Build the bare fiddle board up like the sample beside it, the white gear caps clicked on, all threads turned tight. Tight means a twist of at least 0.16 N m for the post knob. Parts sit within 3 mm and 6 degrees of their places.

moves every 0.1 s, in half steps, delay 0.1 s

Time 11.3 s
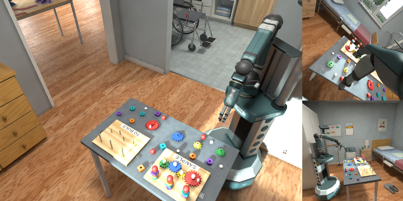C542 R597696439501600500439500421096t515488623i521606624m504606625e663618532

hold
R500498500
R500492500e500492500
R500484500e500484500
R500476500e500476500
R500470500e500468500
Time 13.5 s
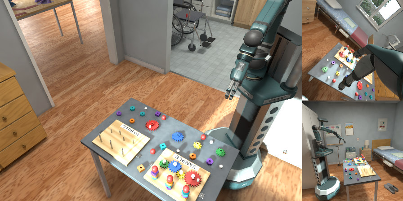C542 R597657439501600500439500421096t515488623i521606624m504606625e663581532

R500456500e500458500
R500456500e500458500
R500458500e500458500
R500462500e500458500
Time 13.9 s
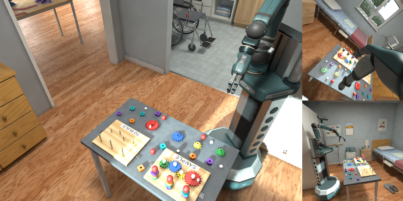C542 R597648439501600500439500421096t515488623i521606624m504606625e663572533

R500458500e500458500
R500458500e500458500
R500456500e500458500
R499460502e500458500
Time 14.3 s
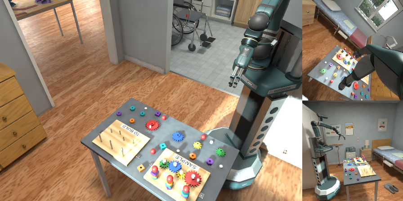C542 R597640439501600500439500421096t515488623i521606624m504606625e663563532

R499458502e500458500
R500458500e500458500
R500458500e500458500
R500458500e500458500
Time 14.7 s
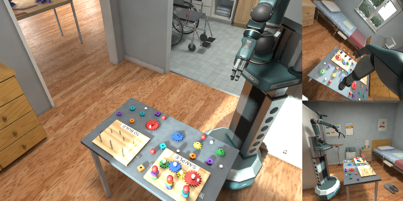C542 R597631439501600500439500421096t515488623i521606624m504606625e663555533

R500456500e500456500
R500456500e500456500
R500458500e500456500
R500458500e500456500
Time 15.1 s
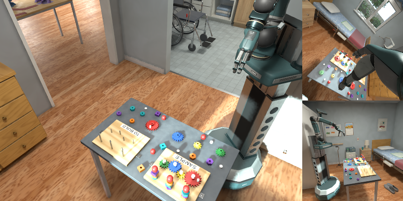C542 R597622439501600500439500421096t515488623i521606624m504606625e663546532

R500460500e500456500
R500464500e499456497
R500470500e497458497
R500476500e499470497
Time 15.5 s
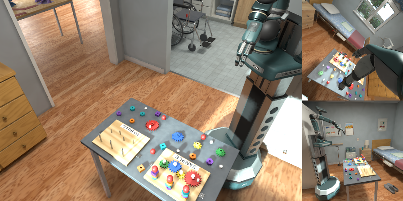C542 R597614439501600500439500421096t515488623i521606624m504606625e663536532

R500486500e500484500
hold
hold
hold
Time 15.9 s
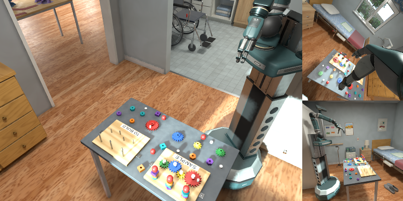C542 R597610439501600500439500421096t515488623i521606624m504606625e662532532

B500500497
B500500488
B500500473
R497498501 B500500458
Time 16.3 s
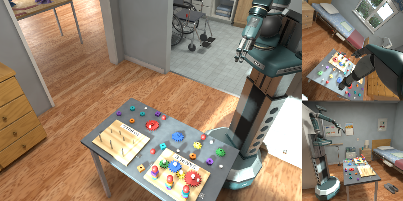C542 R595610441501600500437500422096t515488623i521606624m504606625e663532532

B500500445
B500500436
R499500502 B500500428
B500500425
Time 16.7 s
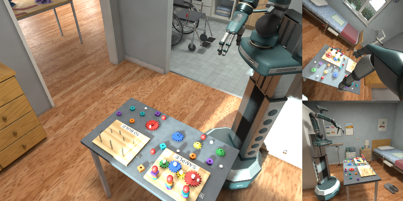C542 R583610454501600500425500433096t515488623i521606624m504606625e664532532

B500500425
B500500428
B500500434
B500500443
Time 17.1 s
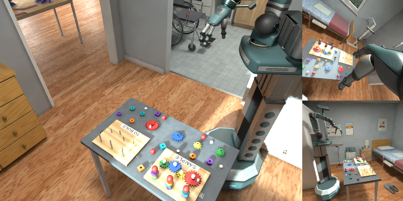C542 R570610473500600500413500451096t515488623i521606624m504606625e666532533

B500500454
B500500468
B500500483
R501498498 B502500496
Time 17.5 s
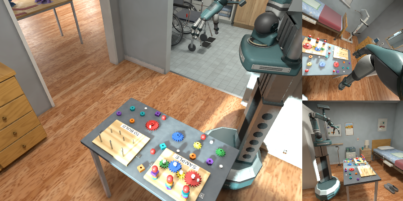C542 R564610485500600500407500462096t515488623i521606624m504606625e667532533

B509500501
R500500500 B518500501
B528500500
B536500500
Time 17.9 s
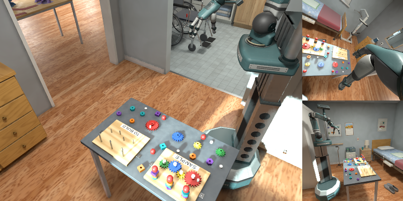C542 R560610486500600500407500462096t515488623i521606624m504606625e664532534

B544500500
B551500500
B557500500
B563500500
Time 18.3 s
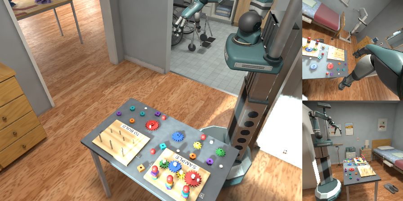C542 R541610490500600500407500462096t515488623i521606624m504606625e647532537

B567500499
B571500499
B572500499
B573500499
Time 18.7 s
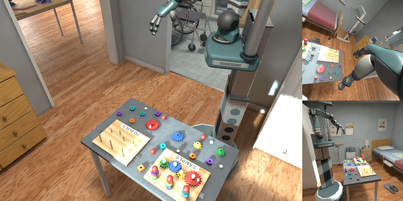C542 R513610497500600500407500462096t515488623i521606624m504606625e620532543

B572500499
B570500500
B567500500
B563500500
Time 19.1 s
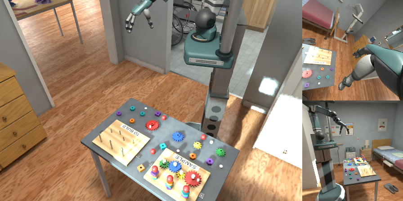C542 R484610503501600500407500462096t515488623i521606624m504606625e590532550

B558500499
B552500499
B545500500
B537500500
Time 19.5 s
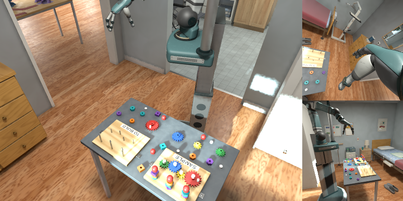C542 R460610509501600500407500463096t515488623i521606624m504606625e566532555

B528500500
B519500500
B510500500
B503500503
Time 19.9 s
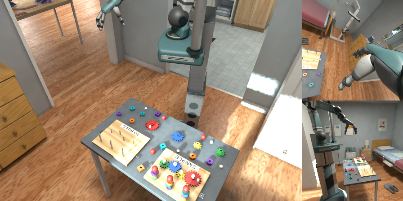C542 R450610511501600500407500463096t515488623i521606624m504606625e554532558

B499500511
B499500522
B500500534
R498500499 B500500545
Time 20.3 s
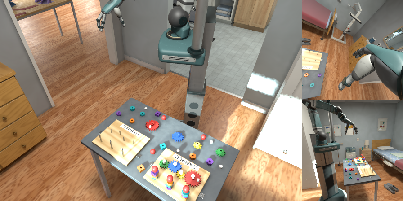C542 R452610507500600500409500459096t515488623i521606624m504606625e553532558

B500500554
B500500562
R503500499 B500500569
B500500575
